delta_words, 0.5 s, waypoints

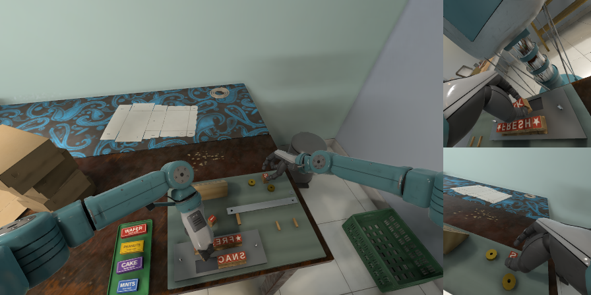R 167 610 465, -52 85 -8, -15 0 99, 20, tips 15 23 124, 16 71 126, 6 44 74. L -49 585 186, 7 99 -10, -56 12 82, 9, tips 15 -29 124, 16 -61 126, 7 -45 62. Base. Camera 1421, 0 72 70, 100 0 0

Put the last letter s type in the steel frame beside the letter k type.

R near 1 open 1t500500501i500500500m500500500 L right 17 down 24 near 14 tipnear 1 cw 23 close 9t501490498i501510496m500500500
